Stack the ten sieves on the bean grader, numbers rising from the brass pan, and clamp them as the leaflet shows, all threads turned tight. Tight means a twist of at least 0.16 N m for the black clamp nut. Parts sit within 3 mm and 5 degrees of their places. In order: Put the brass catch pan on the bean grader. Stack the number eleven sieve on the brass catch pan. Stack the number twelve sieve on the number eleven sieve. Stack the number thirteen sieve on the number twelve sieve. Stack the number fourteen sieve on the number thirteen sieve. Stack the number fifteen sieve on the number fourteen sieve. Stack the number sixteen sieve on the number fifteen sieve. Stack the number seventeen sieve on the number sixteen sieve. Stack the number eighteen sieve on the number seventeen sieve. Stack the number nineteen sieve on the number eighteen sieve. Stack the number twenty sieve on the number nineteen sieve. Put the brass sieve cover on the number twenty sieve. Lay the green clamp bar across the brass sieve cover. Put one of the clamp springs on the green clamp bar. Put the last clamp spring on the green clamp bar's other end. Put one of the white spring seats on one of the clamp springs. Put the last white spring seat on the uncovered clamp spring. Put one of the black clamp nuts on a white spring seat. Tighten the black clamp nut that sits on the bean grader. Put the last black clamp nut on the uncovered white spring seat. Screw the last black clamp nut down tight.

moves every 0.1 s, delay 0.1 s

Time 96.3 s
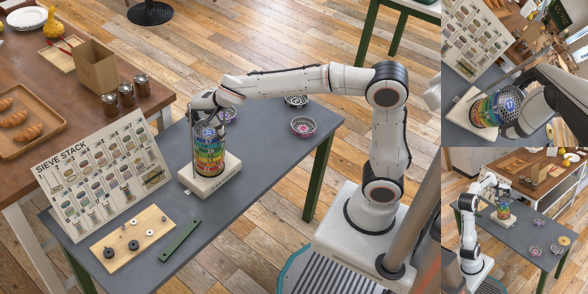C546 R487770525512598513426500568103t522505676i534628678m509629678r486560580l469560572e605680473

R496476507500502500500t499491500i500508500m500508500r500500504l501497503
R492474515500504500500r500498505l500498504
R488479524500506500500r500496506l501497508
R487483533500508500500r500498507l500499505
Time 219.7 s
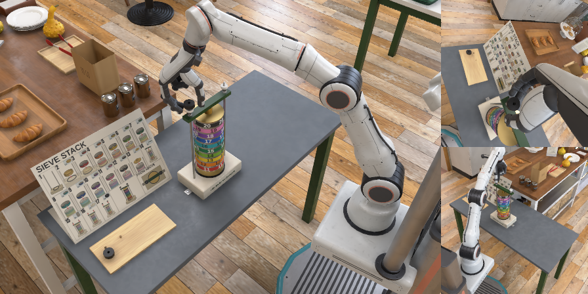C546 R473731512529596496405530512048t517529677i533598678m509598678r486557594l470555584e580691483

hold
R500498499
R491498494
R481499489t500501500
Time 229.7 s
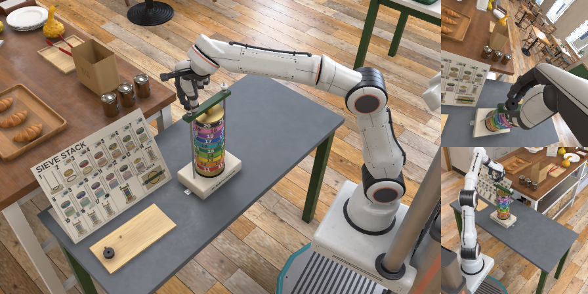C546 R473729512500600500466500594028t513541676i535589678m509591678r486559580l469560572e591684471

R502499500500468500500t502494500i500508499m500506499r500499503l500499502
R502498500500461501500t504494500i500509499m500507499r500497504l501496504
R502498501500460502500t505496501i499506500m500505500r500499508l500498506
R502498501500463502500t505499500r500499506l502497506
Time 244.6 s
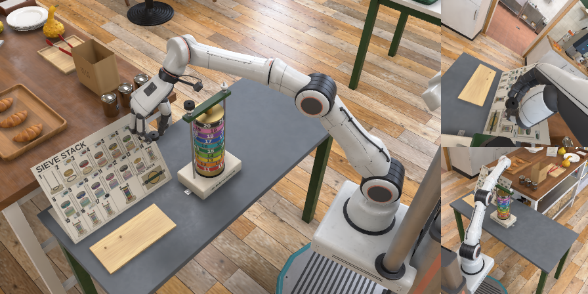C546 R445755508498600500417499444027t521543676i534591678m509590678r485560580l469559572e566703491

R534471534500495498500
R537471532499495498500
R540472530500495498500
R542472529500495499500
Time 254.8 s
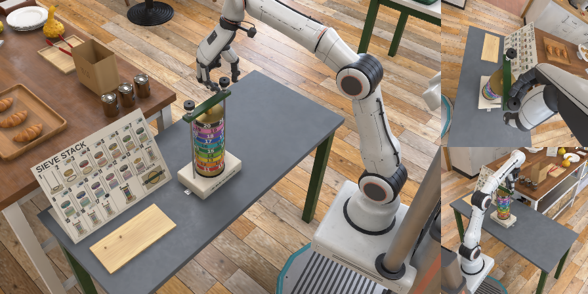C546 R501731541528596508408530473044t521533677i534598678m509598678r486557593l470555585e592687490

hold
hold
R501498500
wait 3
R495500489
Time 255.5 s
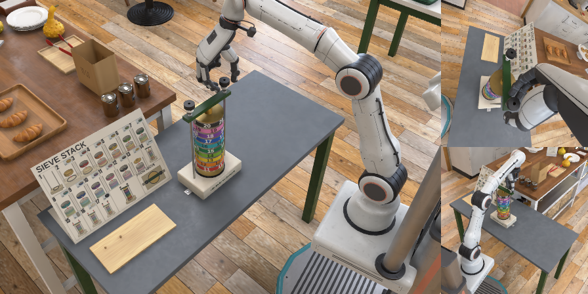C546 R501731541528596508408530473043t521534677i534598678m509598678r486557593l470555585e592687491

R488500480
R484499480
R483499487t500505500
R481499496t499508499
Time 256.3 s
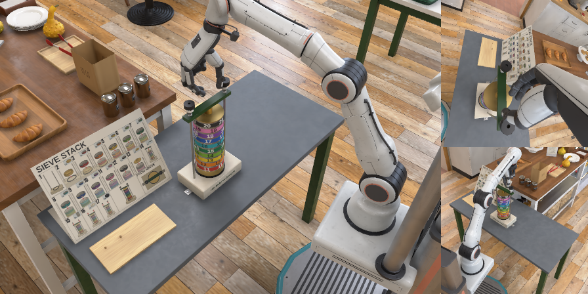C546 R488730536529595508408530474036t528541676i534598678m509598678r486557593l470555585e584691492

R512501520t491495501
R519500513t494490502
R522499504t498487503
R522499495t503487502
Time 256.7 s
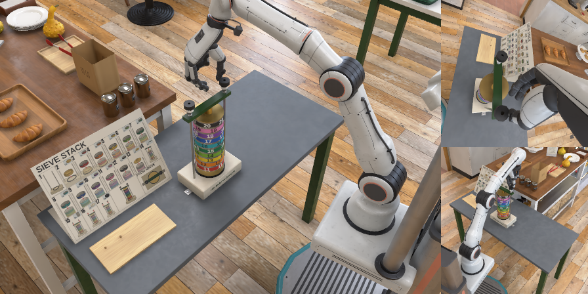C546 R492731544528595508408530473034t513543675i534598678m509598678r486557593l470555585e583693496

R518499487t506489502
R509499481t509494501
R500499479t509498501
R491499482t506502500
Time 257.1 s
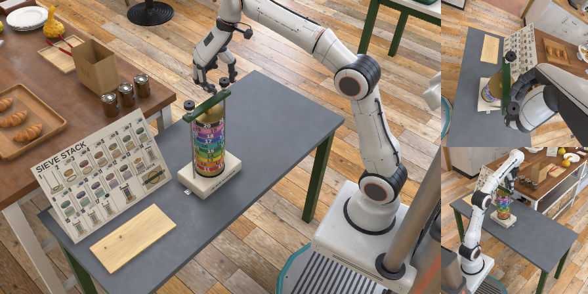C546 R498731538528596509408529473050t518527677i534598678m509598678r486557593l470555585e591687490

R485499488t505506500
R482499496t502508499
R483500505t499510499
R487500514t496510498
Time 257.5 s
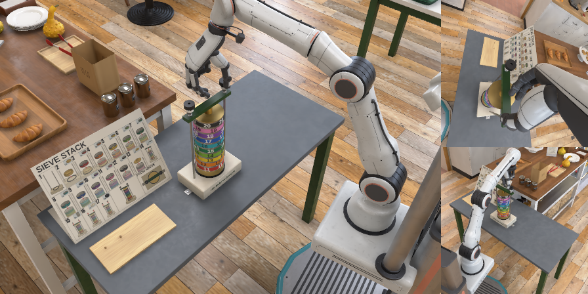C546 R492731534528596508408530474050t527527678i534598678m509598678r486557593l470555585e588688490

R494500520t492507499
R503500523t489501500
R511500521t490496501
R519500515t492490502
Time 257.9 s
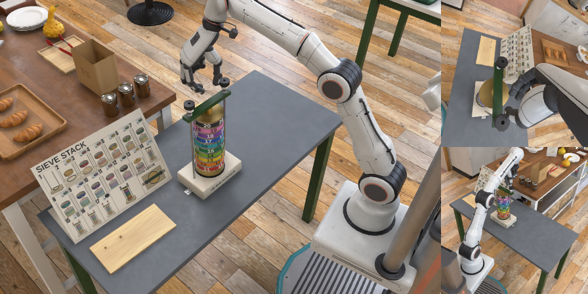C546 R488731540529595508408530474030t523547674i534598678m509598678r486557593l470555585e581693495

R523500506t496485502
R523500495t501483503
R519499487t505485502
R510498481t508492502
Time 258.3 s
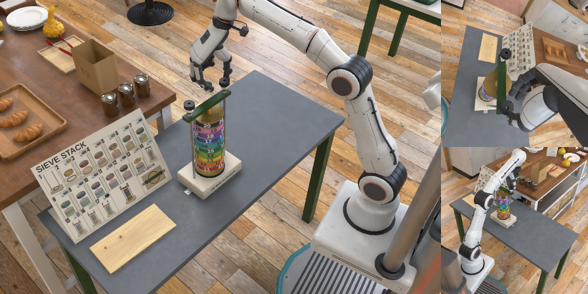C546 R495732543528596508408530473041t512536676i534598678m509598678r486557593l470555585e587690494

R501499479t509498501
R492500483t506502500
R485499488t505505500
R479499493t502506499
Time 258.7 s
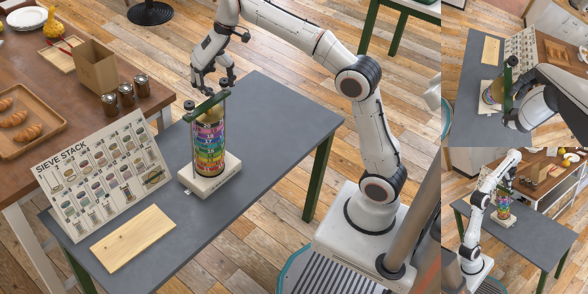C546 R495731535528596509408530474051t523526678i534598678m509598678r486557593l470555585e591687489

R478499495t499509499
R496500493t496510499
R520500491t496506499
R532497499t498502500
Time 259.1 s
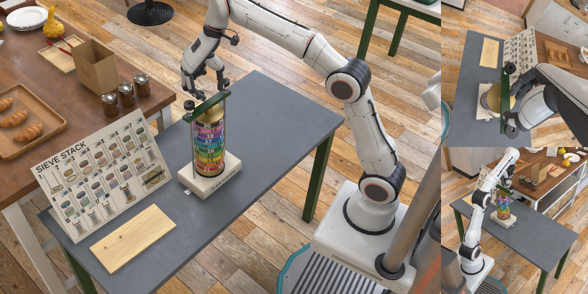C546 R490732531529595508408530474042t523535677i534598678m509598678r486557593l470555585e586689490

R530498512t499499500
R518500524
R508499529499500501500
R504497520498500505500
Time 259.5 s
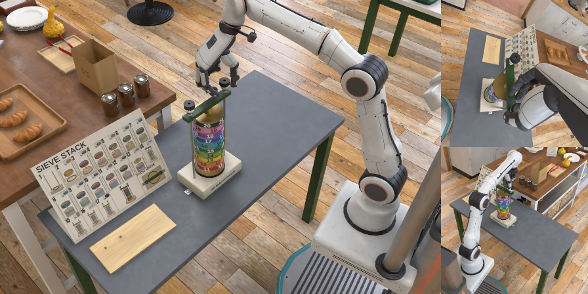C546 R500731538527596509408529473042t522535677i534598678m509598678r486557593l470555585e595685487

R505496508497500510500
R506494501497500512500
R505494500497500513500
R504495500497500513500
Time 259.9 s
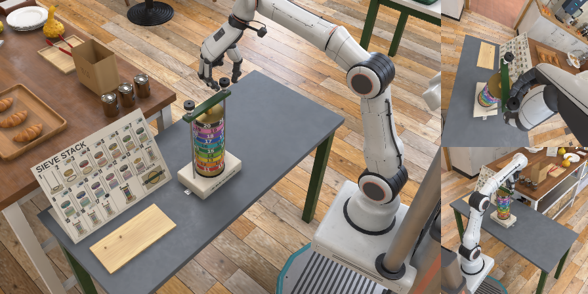C546 R501730541514599504405514472043t522535677i534598678m509598678r486557593l470555585e599684488

R505495501497500512500
R504497501498500508500
hold
hold
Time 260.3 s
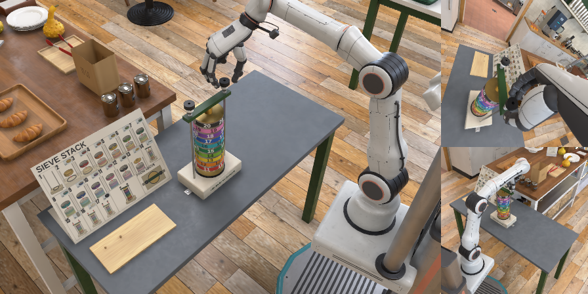C546 R501729541499600500404499472043t522535677i534598678m509598678r486557593l470555585e605682485

hold
R501499499
hold
R501500498
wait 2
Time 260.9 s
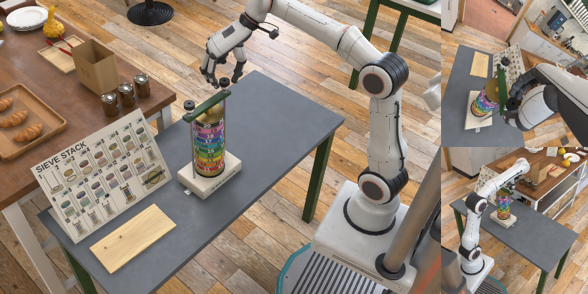C546 R501729541500600500404500472043t522535677i534598678m509598678r486557593l470555585e606681485

hold
R502499500500487500500
R502499500500474500500
R500500501500469500500
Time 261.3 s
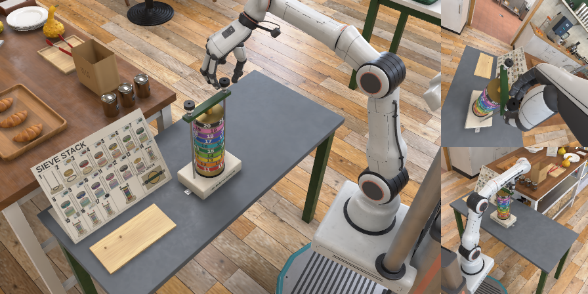C546 R502729541500600500408500460043t522535677i534598678m509598678r486557593l470555585e604682486

R500499500500468500500
R500499500499468499500
R500500499499470499500t500503500i500497500m500497500
R500501500499482499500t500508500i500492500m500491500
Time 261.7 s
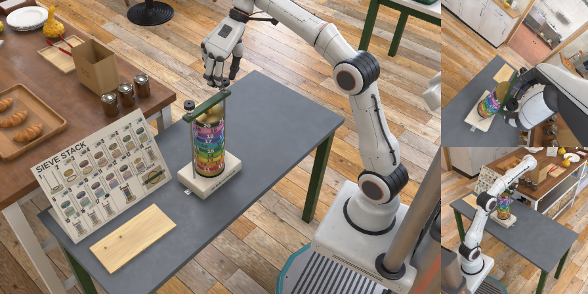C546 R501729541499600501437500422042t522535677i534598678m509598678r486557593l470555585e592689498

R501500500t500505500i500495500m500496500
Rt500506499m500497499r500501499l501500499
Rt501512497i499495499m500495498r500501496l501501496
Rt501514496i499494498m500493497r500500496
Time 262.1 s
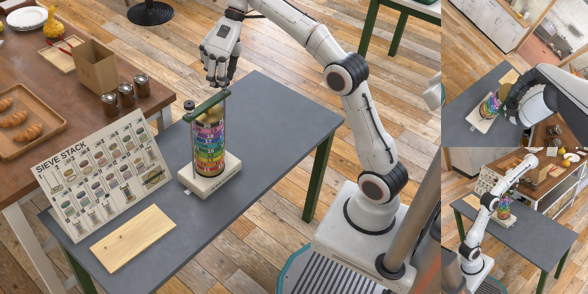C546 R501729541499600500446500416030t522541676i534592678m509593678r486557593l470555584e587694503

R501499499500502500500t500507499i499497499m500496499r500500496l501501496
R501499499500513500500t500509498i499497499m500495498r500500496l501501496
R502499499500525500500t501512497i499495499m499494498r500500496
R502499499500532500500t501514496i499494498m499493497r500501496l500501497
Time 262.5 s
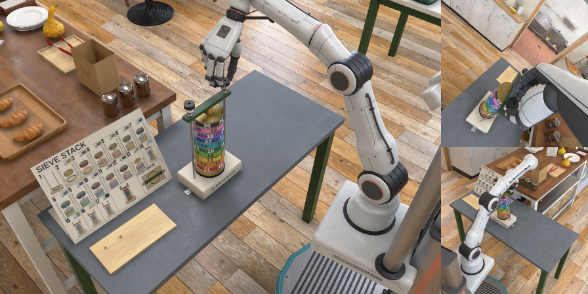C546 R501729541500600500435500424027t521543676i533591677m509592677r486557587l470557579e589692501

R502499499500535501500t502516495i499493498m499492497r500501496l500500497
R502499499501536501500t502518495i499492498m500491497r500501496l500501497
R502499499501536501500r499501496l500501497
R501499499501536501500t502517495l500501497
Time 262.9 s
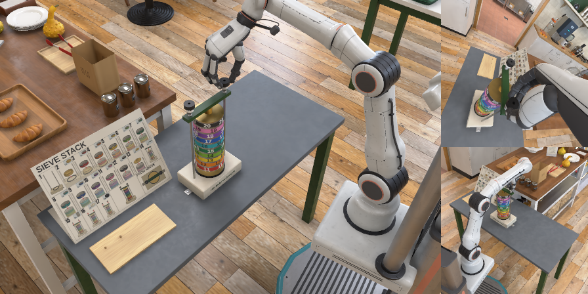C546 R501729541501600499406501466026t521544676i534590677m508592677r486558583l470558575e602683489

R502499499502536501500r499502498l500501498
R502499499502535501500
R502499499502534501500
R502500500501532501500r500502499
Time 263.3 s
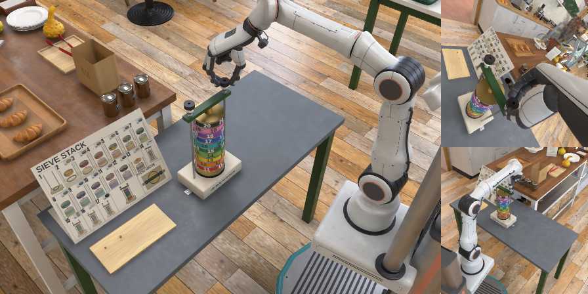C546 R501729541500600499402501519026t521544676i534590678m509592677r486560580l469559573e613679476

R502500500501531500500
R502500500501531499500
R502500500501532499500
R502500500501533499500
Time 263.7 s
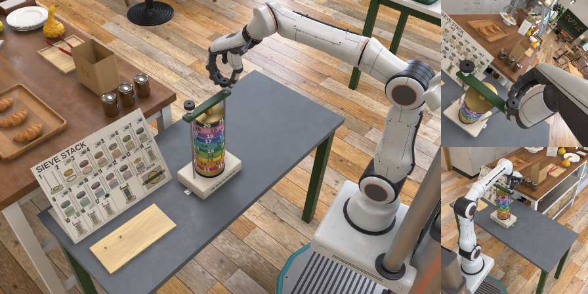C546 R501729541499600499421500562026t522545675i534591678m509592677r486561580l469559572e618678471

R502500500501534499500
R502500500501535499500
R502500501500536499500
R502500501500535498500
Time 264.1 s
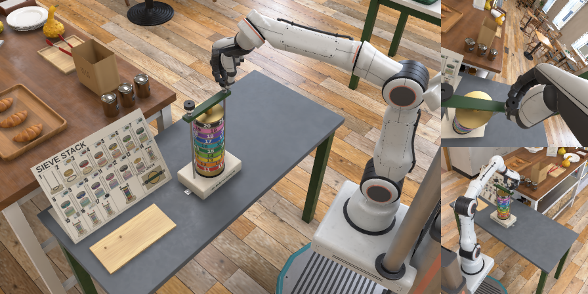C546 R501729540498600500462499593025t521545675i534591678m509592677r486561580l469559572e616679471

R502500501500535498500
R502499501499536498500t504516496i497490497
R501499501499536498500
R500500501499535498500
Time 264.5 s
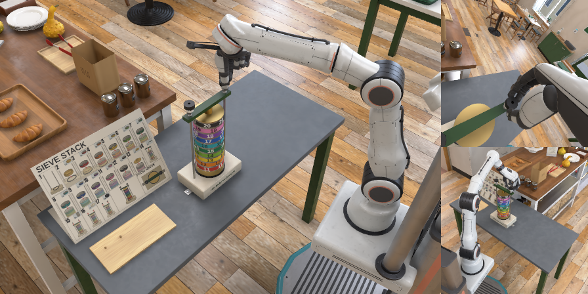C546 R501729541498600500515500599026t517544676i534591678m509590677r486561580l469559572e602681475

R500500500499534498500t509518495i498491497m500494498
R500500501498532499500
R500500501498521499500t513518495
hold
